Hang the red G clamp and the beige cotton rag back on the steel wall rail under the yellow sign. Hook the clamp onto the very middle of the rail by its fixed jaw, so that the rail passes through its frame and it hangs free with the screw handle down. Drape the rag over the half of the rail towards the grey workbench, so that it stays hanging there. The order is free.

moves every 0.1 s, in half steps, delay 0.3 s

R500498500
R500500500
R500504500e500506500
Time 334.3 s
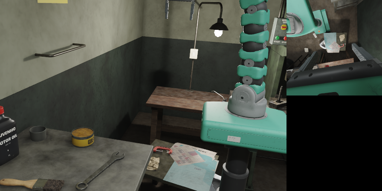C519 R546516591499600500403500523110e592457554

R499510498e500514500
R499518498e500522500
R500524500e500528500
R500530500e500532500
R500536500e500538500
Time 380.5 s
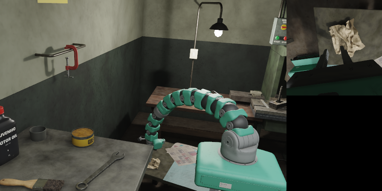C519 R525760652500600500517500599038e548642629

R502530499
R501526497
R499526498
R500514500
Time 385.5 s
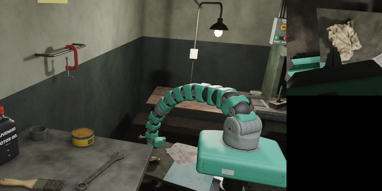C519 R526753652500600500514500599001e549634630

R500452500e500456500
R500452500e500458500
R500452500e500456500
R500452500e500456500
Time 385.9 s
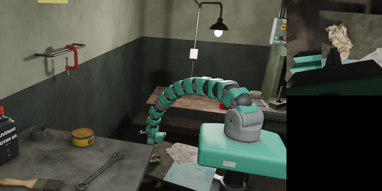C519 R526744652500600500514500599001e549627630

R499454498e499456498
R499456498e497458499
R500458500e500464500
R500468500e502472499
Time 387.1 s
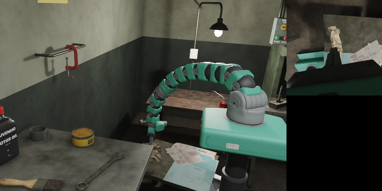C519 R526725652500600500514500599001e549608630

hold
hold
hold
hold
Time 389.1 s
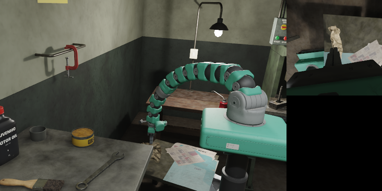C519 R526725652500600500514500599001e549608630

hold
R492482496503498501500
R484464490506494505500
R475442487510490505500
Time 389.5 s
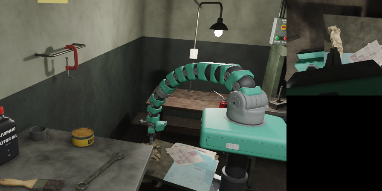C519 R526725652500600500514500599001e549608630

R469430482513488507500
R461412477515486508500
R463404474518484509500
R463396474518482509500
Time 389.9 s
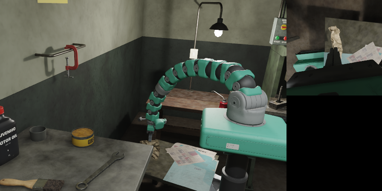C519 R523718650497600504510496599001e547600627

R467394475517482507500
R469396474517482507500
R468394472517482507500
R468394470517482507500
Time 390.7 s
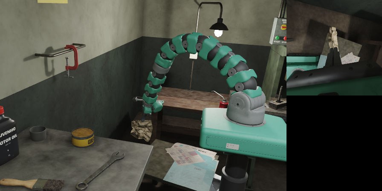C519 R508675639479594527487470594001e536558601

R470394470517482507500
R470392470517482507500
R470394470516482505500
R468392470517482507500
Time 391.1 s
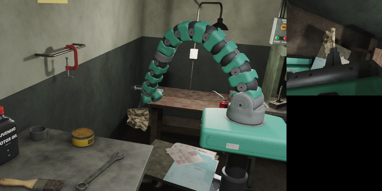C519 R501649632468587537476455586001e539535585

R466392471517482507500
R466392471517480507500
R466394471517480507500
R466394471518482509500
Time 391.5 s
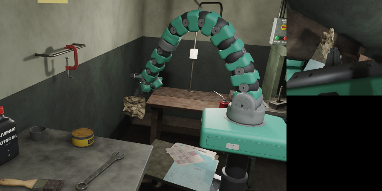C519 R495628626460581542469444577001e543524575

R463396470519482509500
R461396470519482509500
R457396471518482509500
R454396473518482511500
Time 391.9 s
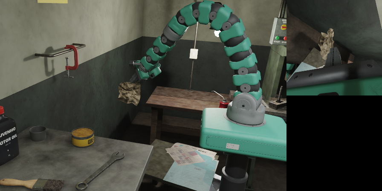C519 R488605619449573546462433564001e550511563

R452396473518482511500
R445398473516482512500
R441398472517482514500
R435404474517482515500
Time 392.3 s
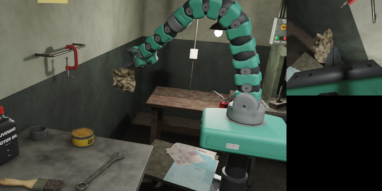C519 R478580612437561548460421546001e556500552

R431406475517482515500
R424410480518484517500
R421414481519484519500e472500498
R413424483517484520500
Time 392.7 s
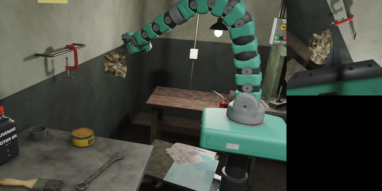C519 R467561607427550546462414533001e557496549

R407428485513484521500
R403440491513486521500
R397444492514486523500
R396456495510488526500
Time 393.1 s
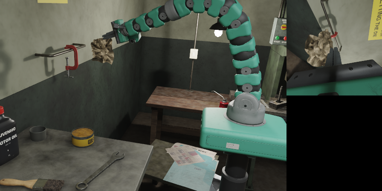C519 R449542603416534542470406517001e552495549

R397456499509488529500
R394464502508490527500
R396476503507492523500
R406488507505494515500
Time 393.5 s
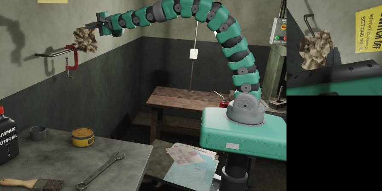C519 R427530601408517536484401506001e540501554

R415498516503496510500
R426522517501498504500
R434554517499500498500
R456578512498502494500
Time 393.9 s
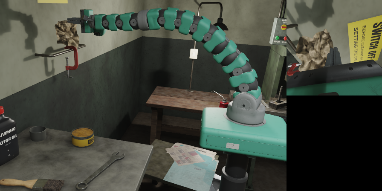C519 R404524602405501531499400500001e523516563

R482592508497502490500
R503590501498500492500
R514584498498500492500
R525572494
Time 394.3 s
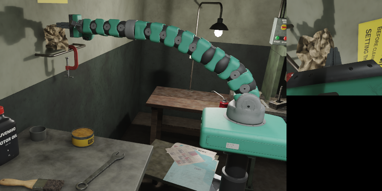C519 R390537605405504530496400501001e510533567

R540552487
R550546491
R549542489e526488481
R541538489
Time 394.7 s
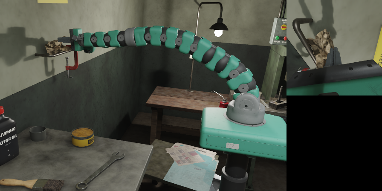C519 R393552604405508530492400502001e512535568

R531542492
R523540495
R515538495
R510540497
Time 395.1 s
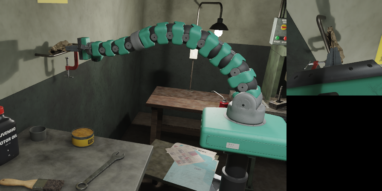C519 R403561602405508530492400502001e518533564

R506542498
R504528499
R501508497500500500500
hold
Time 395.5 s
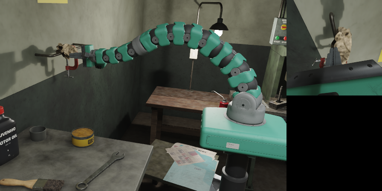C519 R407571601405508530492400502001e518536562

hold
R498498501
hold
hold
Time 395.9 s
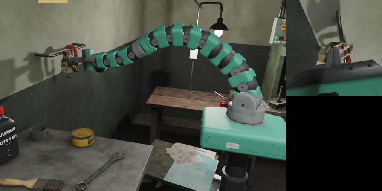C519 R408575601405509530492400502001e518538562

R502496499
hold
hold
hold
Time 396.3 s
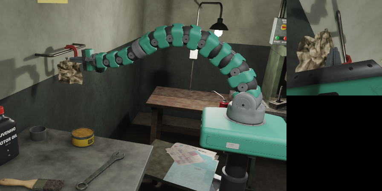C519 R408575601405509530492400502001e518538562

hold
hold
hold
hold
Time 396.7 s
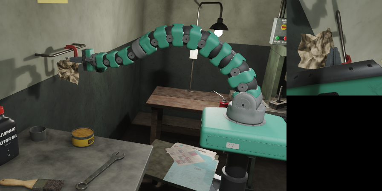C519 R408575601405509530492400502001e518538562

hold
hold
hold
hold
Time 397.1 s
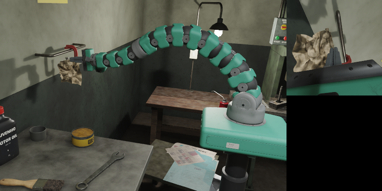C519 R408575601405509530492400502001e518538562

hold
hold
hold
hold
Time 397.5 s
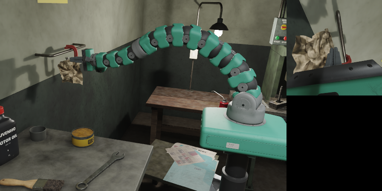C519 R408575601405509530492400502001e518538562

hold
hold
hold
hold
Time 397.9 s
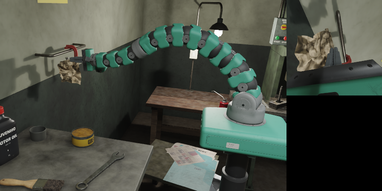C519 R408575601405509530492400502001e518538562

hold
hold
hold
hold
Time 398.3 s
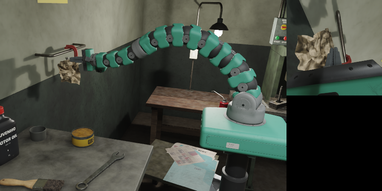C519 R408575601405509530492400502001e518538562

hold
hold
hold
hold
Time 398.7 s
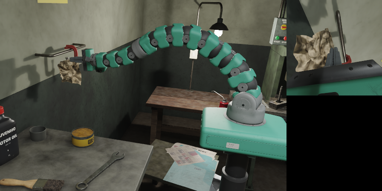C519 R408575601405509530492400502001e518538562

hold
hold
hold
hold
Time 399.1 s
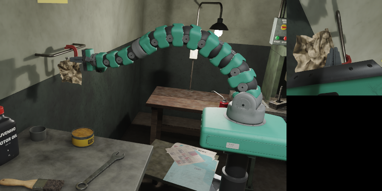C519 R408575601405509530492400502001e518538562

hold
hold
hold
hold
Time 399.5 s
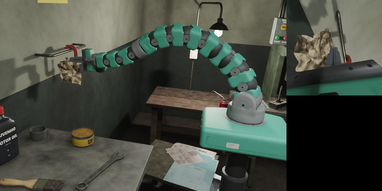C519 R408575601405509530492400502001e518538562

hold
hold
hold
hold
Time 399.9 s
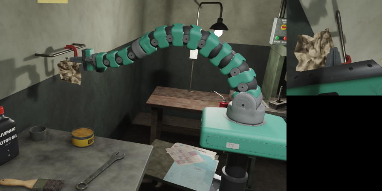C519 R408575601405509530492400502001e518538562

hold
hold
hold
R500488500e500490500
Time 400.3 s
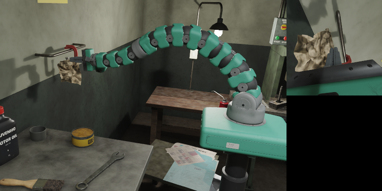C519 R408575601405509530492400502001e518538562

R500472500e499474503
R500458500e500458500
R500452500e501454502
R499456498e500458500
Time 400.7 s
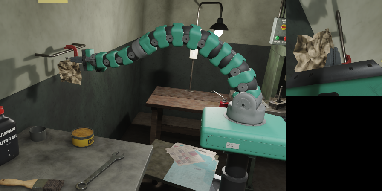C519 R408574601405509530492400502001e518537562

R500464500e498466501
R500480500
hold
hold
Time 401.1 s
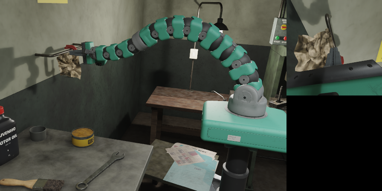C519 R408564601405509530492400502001e518528562

hold
hold
hold
hold
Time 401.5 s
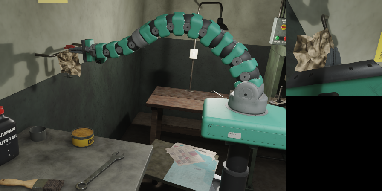C519 R408562601405509530492400502001e518525563

hold
hold
R508472498
R513442494
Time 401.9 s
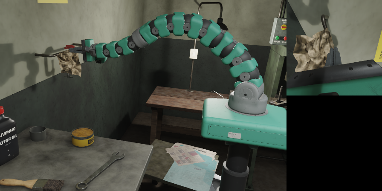C519 R408562601405509530492400502001e518525563

R517414493501500504500
R513408494499500504500
R505398496502500506500
R493394498503500510500
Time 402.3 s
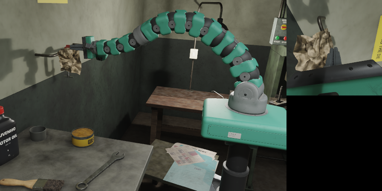C519 R409556601405508530492400502001e520521561

R470408503504500511500
R448422508504500511500
R437448512503500510500
R433462513503500510500
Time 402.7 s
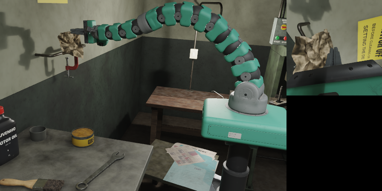C519 R410535600405503530497400501001e524510559

R435486514502500506500
R437498513
R453506511
R466508506
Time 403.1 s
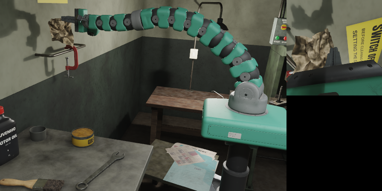C519 R395521603405495530504400499001e513518567

R472502505499500503500
R475508506500500500500e466566492
R487506504e479548492
Re492520494
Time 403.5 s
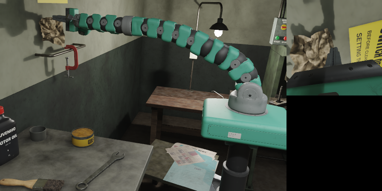C519 R387522605405495530505400499001e507527567

R500498500501502502500e499504498
Re499500498
hold
hold
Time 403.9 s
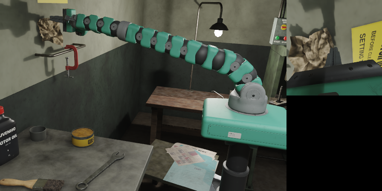C519 R383523606405495530505400499001e502536566

hold
hold
hold
hold
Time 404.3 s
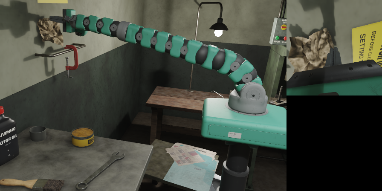C519 R383523605405495530505400499001e502536566

hold
hold
hold
hold
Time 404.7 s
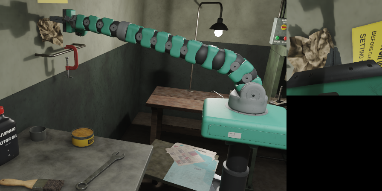C519 R383523605405495530505400499001e502536566

hold
hold
hold
hold
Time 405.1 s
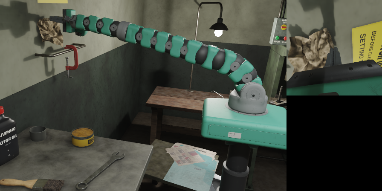C519 R383523605405495530505400499001e502536566

hold
hold
hold
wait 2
R498514501501500504500
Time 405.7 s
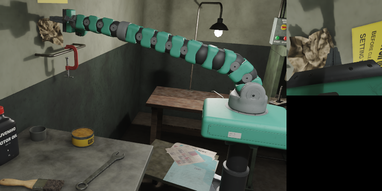C519 R383523605405495530505400499001e502536566

R496534501502500508500
R499548503503500503500
R500552500501498496500
R506556498496498489500
R510568499493500483500
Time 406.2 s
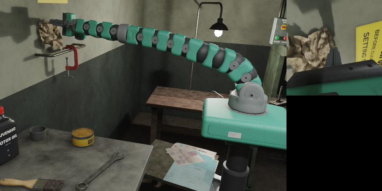C519 R383529606405492530508400498001e502536567

R521562493495500483500
R531558490495500485500
R539546492497500490500
R542538487498498494500
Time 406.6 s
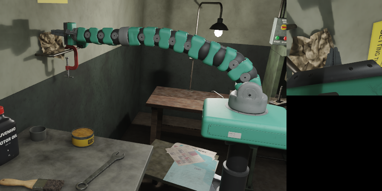C519 R385544605405502530498400501001e505535569

R544540488498498494500
R543530491499500496500
R541530489499502498500
R537530492
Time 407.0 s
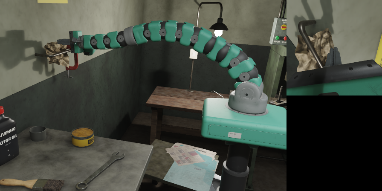C519 R394554603405508530493400502001e511529567

R531528490500502500500
R525530492
R517534493
R515536495
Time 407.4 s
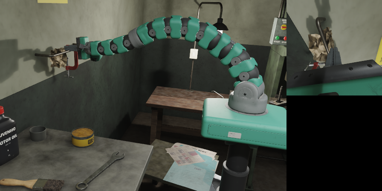C519 R402560601405508531492400503001e515528564

R510532497
R504528499
R504526499
R504524499
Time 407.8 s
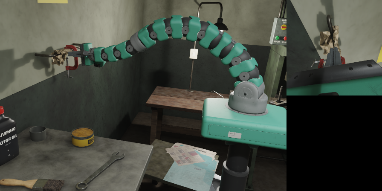C519 R406568600405508531492400503001e516530562

R501512497
hold
R500496500
hold
